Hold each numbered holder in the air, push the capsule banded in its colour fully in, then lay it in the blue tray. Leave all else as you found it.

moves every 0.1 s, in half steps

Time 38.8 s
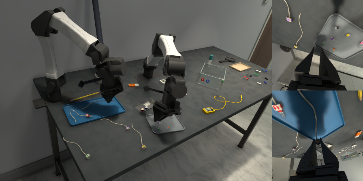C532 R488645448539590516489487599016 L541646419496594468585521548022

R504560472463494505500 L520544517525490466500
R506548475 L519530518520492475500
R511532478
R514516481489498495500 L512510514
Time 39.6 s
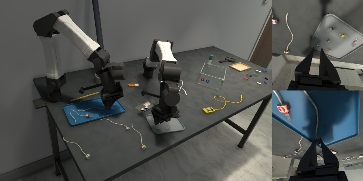C532 R489653445538592505487500599016 L543651421509597477585505552022

R503506497498502499500 L507508504502496499500
R502510499 L509514505504494499500
R504514499499504498500 L508522500504494501500
R504516501 L505528497502494501500
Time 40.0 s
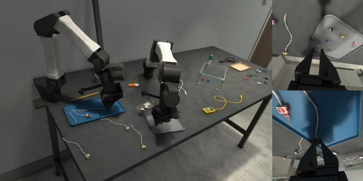C532 R488654445538593505487500599016 L544652421509597478585504553022

R506516500 L504528495
R509514499 L502526494
R509512499 L502520492498496501500
L502516492
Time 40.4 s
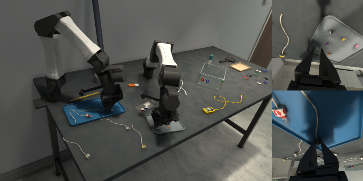C532 R488656445538592505488500599016 L544656421509597479584504554022

hold
hold
R504502499501502498500
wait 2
L492506498502498501495
